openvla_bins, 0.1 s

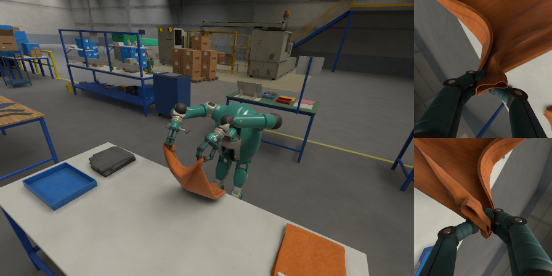R -204 48 1042, -23 91 -35, 23 -30 -93, 0, tips 0 -3 141, 12 6 145, -12 5 145. L -30 105 951, -57 80 -18, 67 58 47, 0, tips 0 8 145, 12 -2 145, -12 -3 148. Base. Camera 909, 5 -89 -45

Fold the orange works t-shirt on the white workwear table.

127 128 126 125 127 130 0 128 128 128 128 128 128 128 128 128 127 128 126 126 126 131 0 128 128 128 128 128 128 128 128 128 128 128 128
